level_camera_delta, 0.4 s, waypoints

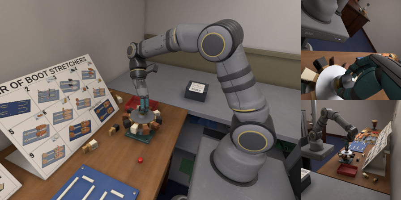R -9 358 515, 0 100 0, 19 0 -98, 30, tips 14 18 104, 21 60 105, 5 60 105. Base. Camera 486, 3 53 85, 100 -6 0

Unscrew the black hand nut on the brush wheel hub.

R500498500500500500512t499494500i500506500m500506500 B500500500
